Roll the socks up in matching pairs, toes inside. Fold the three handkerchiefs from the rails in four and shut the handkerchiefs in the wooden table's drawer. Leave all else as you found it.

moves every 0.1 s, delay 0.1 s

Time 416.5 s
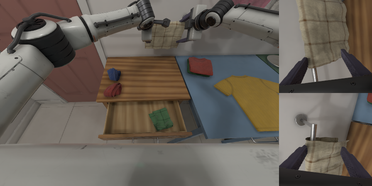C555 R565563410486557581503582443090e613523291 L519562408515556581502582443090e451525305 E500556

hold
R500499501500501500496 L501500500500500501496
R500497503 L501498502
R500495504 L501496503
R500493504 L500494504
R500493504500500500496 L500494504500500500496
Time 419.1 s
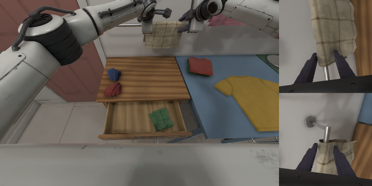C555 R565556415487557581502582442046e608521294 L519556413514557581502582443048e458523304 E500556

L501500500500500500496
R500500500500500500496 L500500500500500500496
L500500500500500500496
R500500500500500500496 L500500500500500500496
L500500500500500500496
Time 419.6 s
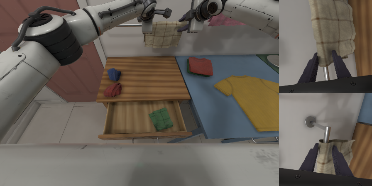C555 R565556415487557581502582442038e608521294 L519556413514557581502582443038e458523304 E500556

R500500500500500500496 L500500500500500500496
L500500500500500500496
R500500500500500500496 L500500500500500500496
L500500500500500500496
R500500500500500500496 L500500500500500500496
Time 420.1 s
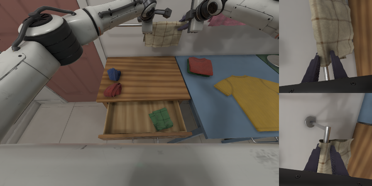C555 R565556415487557581502582442026e608521294 L519556413514557581502582443028e458523304 E500556

L500500500500500500496
R500500500500500500496 L500501500500500500496
L500501499500500500496
R500502499500500500496 L500502499
L500503499499500500496
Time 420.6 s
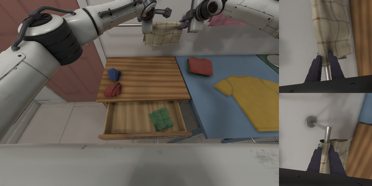C555 R565556415487557581502582443019e608521294 L519555414514556582502582443020e458523304 E500556

R500503499499500500496
L500504498499500500496
hold
hold
L500504498
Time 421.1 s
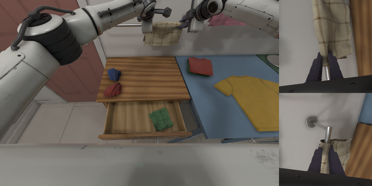C555 R565555416487557581502582443016e608521294 L519555414515556582502582443017e458523304 E500556

R500502499 L500503499
hold
hold
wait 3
R500501497 L500502496
R501499495 L499500494
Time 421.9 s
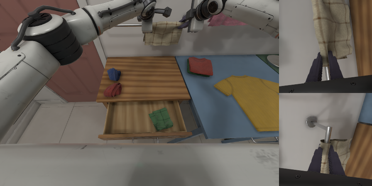C555 R565555416487557581502582443016e608521294 L519555414515556582502582443017e458523304 E500556

R501497492 L499499492
R501496490 L499497490
R501496490 L499497489
R502496490 L499497489
R502496490 L499497489
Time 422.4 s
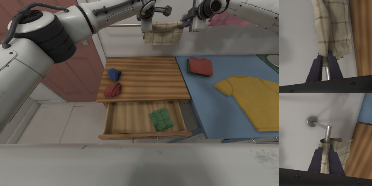C555 R565553413487557581502582443016e611520292 L518553411514556582502582443016e454521304 E500556

R502496490 L499497489
R502496491499500501497 L499497490498499500496
R501494493 L498495493
R501495494500500500497 L499495494
R501496495500500500497 L499496495500500500497
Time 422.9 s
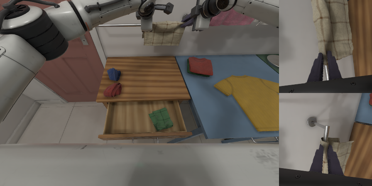C555 R566551408486557581502582442012e614519289 L518551406514557581502582442013e450520305 E500556

R500498497 L500498497
R499499499500500500497 L500499499500500500497
L499500500
hold
hold
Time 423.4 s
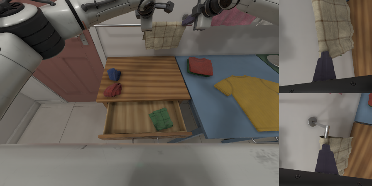C555 R567550406487557581502582442000e615518288 L517550404514557581502582442000e448519305 E500556

L500500500
hold
hold
hold
hold
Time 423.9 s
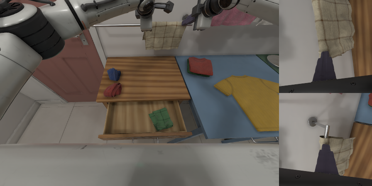C555 R567550406487557581502582442000e615518288 L517550404514557581502582442000e448519305 E500556

hold
hold
hold
hold
hold
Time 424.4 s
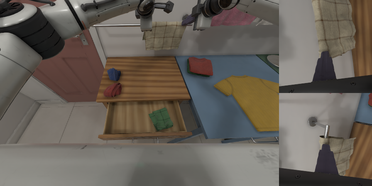C555 R567550406487557581502582442000e615518288 L517550405514557581502582442000e448519305 E500556

hold
hold
hold
hold
hold
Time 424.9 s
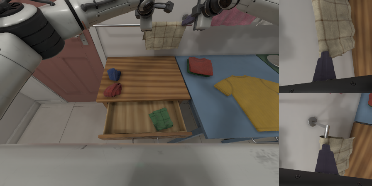C555 R566550406487557581502582442000e615518288 L517550405514557581502582442000e448519305 E500556

hold
R500501499500500500518 L500501499500500500518
R500502497500500500536 L500502498500500500536
R501503497 L500503497
R501504497500500500540 L500503497500500500540
R500504497500500500531 L500503497500500500525
R500503497500500500531 L500503497500500500524
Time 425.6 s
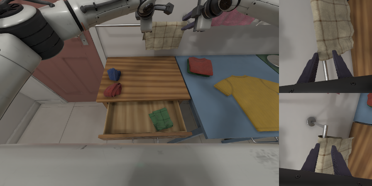C555 R567551405487557581502582442041e616519288 L517551403514557581502582442048e447520305 E500556

R500503497 L500503497
R500503497500500500518 L500504497500500500518
R500503497 L500504497
R500503498 L500503499
R500506503 L501505503
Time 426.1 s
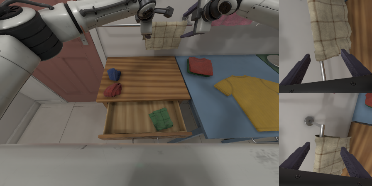C555 R567552404487557581502582442090e617520287 L517552402514557581502582442090e446520305 E500556

R499508509 L502507507
R498509512 L502508510
R497509512 L502507510
R498509511 L502507510
R498508511 L502508510
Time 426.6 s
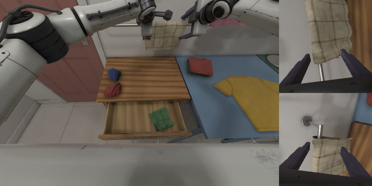C555 R566556408487557581502582442090e614521289 L518556405514557581502582442090e449522305 E500556

R499508512 L502508510
R498509511 L502507509
R499509504 L502507503
R500507497 L501508497
R501506495 L500507495
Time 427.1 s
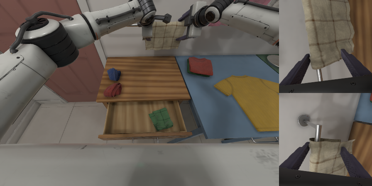C555 R565561413486557581502582442090e610524293 L519560410514557581502582442090e454525305 E500556

R500507495 L499507495
hold
R500502499 L500502499
R500502500 L501503501500500500500
R500503501 L501505503
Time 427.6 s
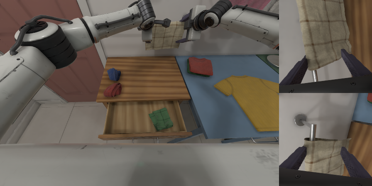C555 R565563411487557581502582443091e612525292 L519562408514556581502582443091e452526305 E500556

R500503502 L501506505
R500503502 L502506505
R500503501
R500502500500500500500
hold
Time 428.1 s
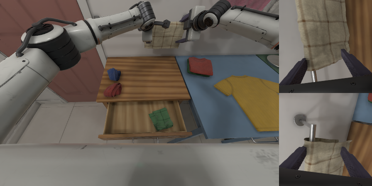C555 R565564412486557581502582443091e611525292 L519564410514556582502582443091e454527305 E500556

hold
hold
hold
hold
hold
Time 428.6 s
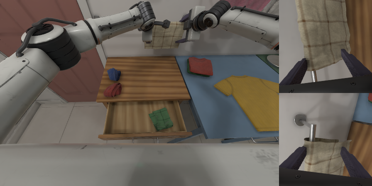C555 R565564412486557581502582443091e611525292 L519564410514556582502582443091e454527305 E500556

hold
hold
hold
hold
hold
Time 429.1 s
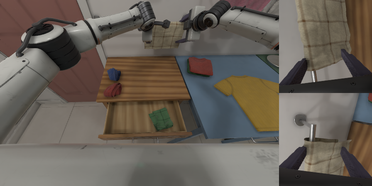C555 R565564412486557581502582443091e611525292 L519564410514556582502582443091e454527305 E500556

hold
hold
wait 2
R500500501499500500497 L501500501499500500497
R500497502 L501498503
R500495504 L501496504500501500497
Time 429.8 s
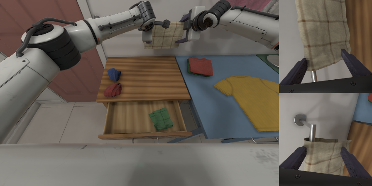C555 R565564412486557581502582443090e611525292 L519564411514557581502582443090e454527305 E500556

R500494504500500500497 L500494504500500500497
R500494504500500500497 L499494504500500500500
R500494504 L500494504500500500497
R500495504500500500497 L500495504
R500495504 L500495503500500500497
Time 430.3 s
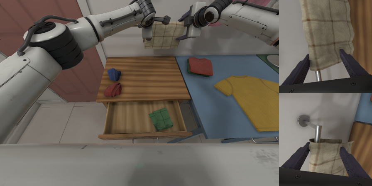C555 R565561414486557581502582442085e609524293 L519561413514557581502582442082e457526304 E500556

R499495504500500499497 L500495503
R500495504 L500495504500500500497
R500495503500500500497 L500495504
R500495503 L500495504500500500497
R500496503500500500497
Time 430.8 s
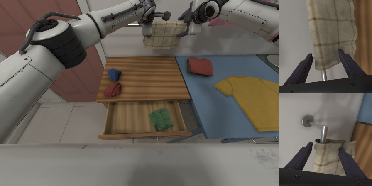C555 R565559416487558581502581442076e607523295 L519559414514557581502582442076e460525304 E500556

R500497502 L500498502500500500497
R500498501500500500497
L500498501500500500497
R500500500501500500497
L500499500500500500497
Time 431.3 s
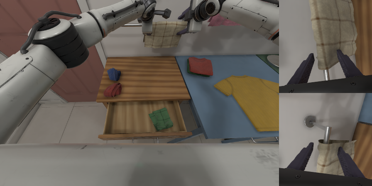C555 R565557417487558581502581442070e606523295 L519557416514557581502581442067e461524304 E500556

R500501500500500500497
L500500500500500500497
R500500500500500500497
L500500500500500500497
R500500500500500500497
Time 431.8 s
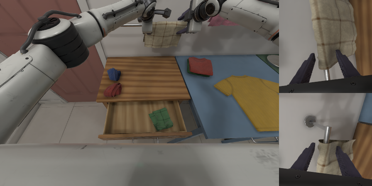C555 R565557417487557581502582443061e607523295 L519557416514557581502581442061e461524303 E500556

L500500500500500500497
R500500500500500500497
L500500500500500500497
R500500500500500500497
L500500500500500500497
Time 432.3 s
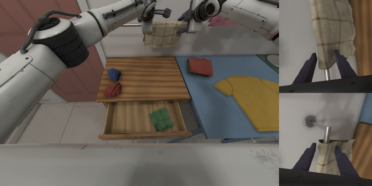C555 R565557417487557581502582443055e607523295 L519557416514557581502581442052e461524303 E500556

R500499500500500500497
R501498498 L500499498500500499497
R501496496500500500497 L499497496
R501496495 L498496495501500500497
R500496496500500500497 L499495495
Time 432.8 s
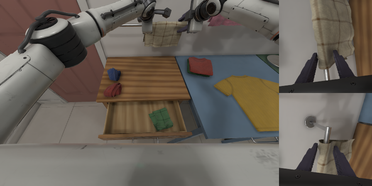C555 R565556416487557581502582443046e607522294 L519556415515557581503581442046e459524304 E500556

R501496496 L499496495500500500497
R501496496500500500497 L499496496
L499498497500500500497
R500499499500500500497
L500501500500500500497
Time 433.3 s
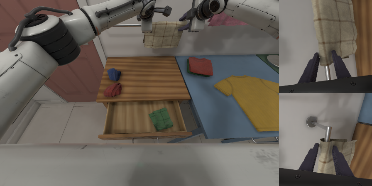C555 R565554414487557581502582443040e609522293 L519554412515556581502582443037e456523304 E500556

R500500500500500500497
L500500500500500500497
R499500500499500500497
L500500500500500500497
R500500500500500500497
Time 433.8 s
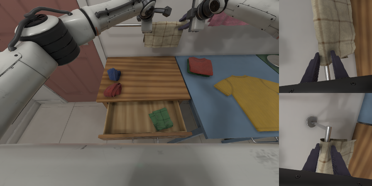C555 R565554414487558581502582442031e609522293 L518554412515556581502582443031e456523304 E500556

L500500500500500500497
R500500500500500500497
R500500500 L500500500500500500497
R500500500500500500497
L500500500500500500497
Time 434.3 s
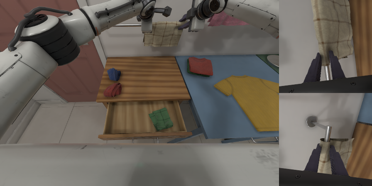C555 R565554414487558581502581442025e609522293 L518554412515556581502582443022e456523304 E500556

R500500500500500500497
L500500500500500500497
R500500500500500500497
L500501500500500500497
R500500500500500500497
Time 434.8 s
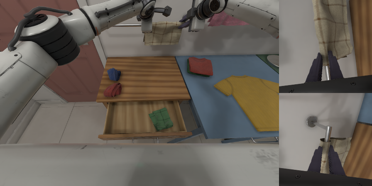C555 R565554414487558581502582442017e609522293 L518554412515556581502582443017e456523304 E500556

hold
hold
hold
hold
hold
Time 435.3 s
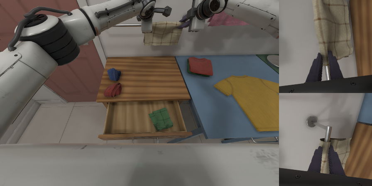C555 R565554414487558581502582442016e609522293 L518554412515556582502582443017e456523304 E500556

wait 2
R500500500500500500495 L500501500499500500495
R500500499 L500500499
R500499498 L500500498
R500498497 L499499497500500500504
R500498496 L499498496
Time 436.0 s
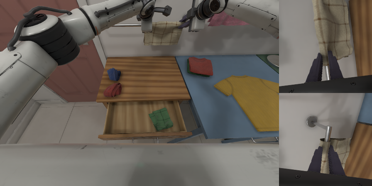C555 R565554414487557581503582442016e609521293 L518554412515556581502582443016e455523304 E500556

R501497495 L499497495
R501496494 L499497494
R501496494 L499497494
R500497495500500501500 L500497495
R500498496
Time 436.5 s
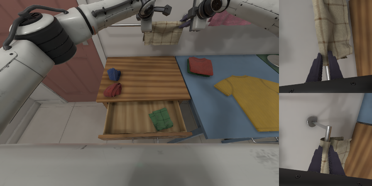C555 R565553412487557581502582442016e610521292 L518553411515556581502582443016e453523304 E500556

L500498496
R500499497500500500504
hold
hold
hold
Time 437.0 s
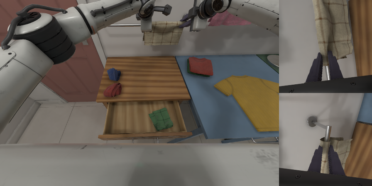C555 R565553412486557581502582443016e611521291 L518553410515556581502582443016e453522304 E500556

hold
hold
hold
hold
hold
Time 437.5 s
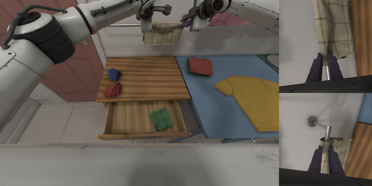C555 R565553412486557581502582443016e611521291 L518553410515556581502582443016e453522304 E500556

R501499497 L501498496500499501500
R501498496 L501498495
R501498496 L501498495
R501498496499500499500 L501498495
R501500498499500499504 L501498496
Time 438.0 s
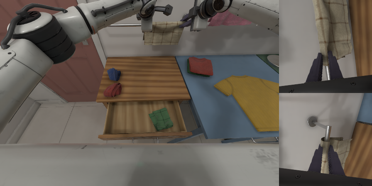C555 R566552411486557581502582443014e612521291 L518552410514556582502582443016e453522305 E500556

R500501500500500500504 L499501499499500500504
L499500500499500500504
R501500498 L499500499
L500499500500500500504
hold
